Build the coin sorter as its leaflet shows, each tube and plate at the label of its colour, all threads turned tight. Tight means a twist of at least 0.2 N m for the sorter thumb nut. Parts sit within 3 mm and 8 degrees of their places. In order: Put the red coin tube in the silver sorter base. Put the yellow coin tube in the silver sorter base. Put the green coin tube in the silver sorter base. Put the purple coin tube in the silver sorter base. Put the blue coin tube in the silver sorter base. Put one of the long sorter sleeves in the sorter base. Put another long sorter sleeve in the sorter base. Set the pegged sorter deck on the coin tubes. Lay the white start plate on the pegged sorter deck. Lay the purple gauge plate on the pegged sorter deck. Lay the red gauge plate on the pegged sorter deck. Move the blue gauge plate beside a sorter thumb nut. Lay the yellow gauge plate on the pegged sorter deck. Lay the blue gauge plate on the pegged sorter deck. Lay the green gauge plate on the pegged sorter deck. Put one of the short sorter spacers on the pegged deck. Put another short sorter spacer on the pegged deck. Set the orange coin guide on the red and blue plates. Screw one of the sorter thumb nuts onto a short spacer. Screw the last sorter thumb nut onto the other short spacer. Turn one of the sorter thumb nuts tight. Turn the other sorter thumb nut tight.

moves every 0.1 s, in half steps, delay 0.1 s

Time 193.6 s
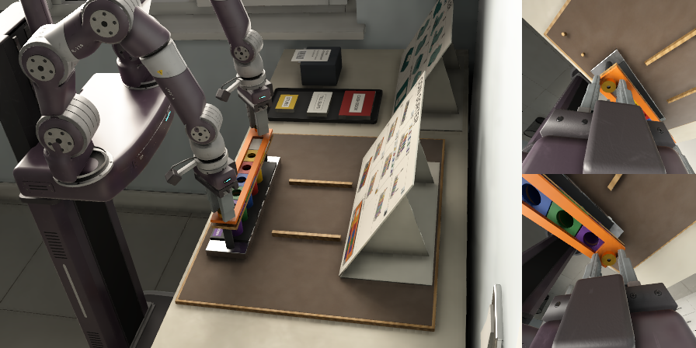C537 R451732527501600500576499435033e418613532 L471732606501600500562500422033e444611615

R499498502500386500500 L497498501498386499500
R500498500498386499500 L499498502498386499500
R497500501498386499500 L499498502500386500500
R497500501500386500500 L498498499500386500500
R497498501500386500500 L498498499500386500500
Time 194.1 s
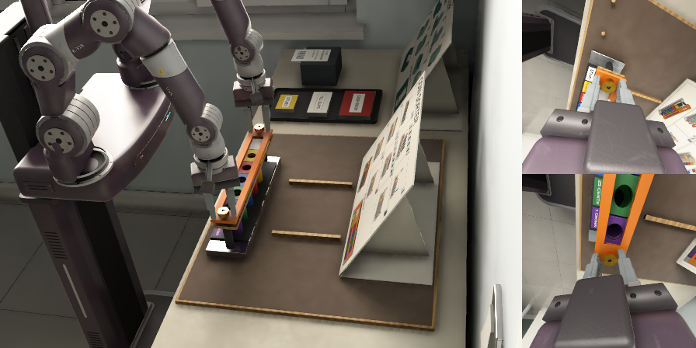C537 R451732527501600500597499523033e419613532 L471732606501600500600499505033e444611615

R498498499500392500500 L497498501498394499500
R497498501500432500500 L497500501498432499500
R499498502500476500479 L497500501500474500480
hold
R497500501500500500500 L500498500
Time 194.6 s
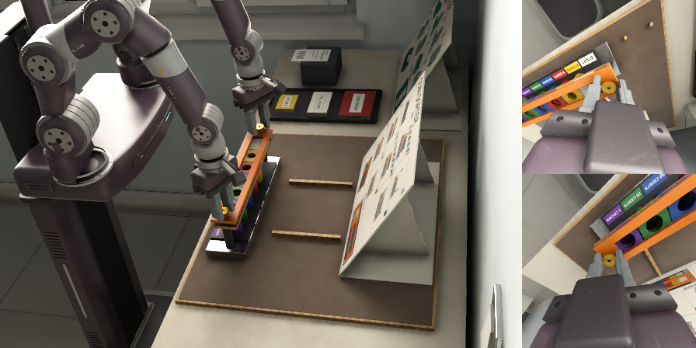C537 R451732527500600500565500576024e419613532 L471732606500600500578500562023e444612615

hold
R497498501500508500500 L500498500501508498500
R497498501500548500500 L500498500501548498500
R497500501500590500500 L500498500500590500500
R497500501500610500500 L498498499500610500500
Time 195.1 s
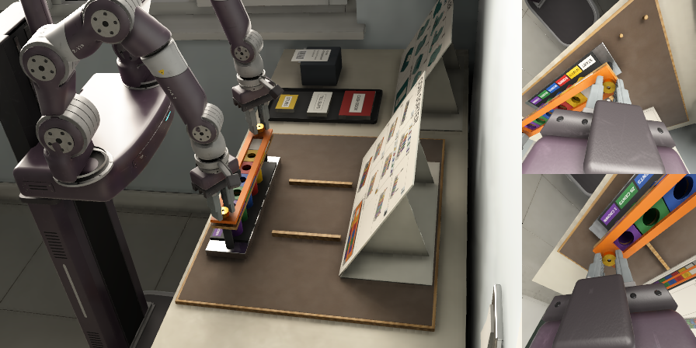C537 R451732527501600500581500558024e419613532 L471732606500600500591500542023e444612615

R497498501500612500500 L498498499500616500500
R497498501500614500500 L498498499500616500500
R497500501500614500500 L498498499500614500500
R497500501500614500500 L497498501500614500500
R497500501500614500500 L497498501500616500500
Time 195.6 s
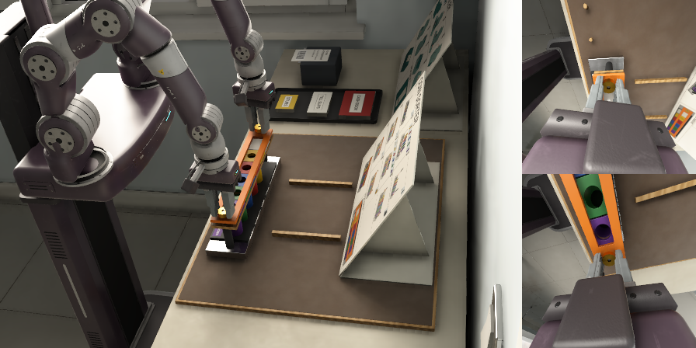C537 R451732527501600500591499459024e419613532 L471732606501600500582499443023e444612615

R498500499500614500500 L496498499500616500500
R498498499500614500500 L496498499501614498500
R498500499500616500500 L496498499501614498500
R498500499500616500500 L496498499500614500500
R498500499500614500500 L496498502502614501500
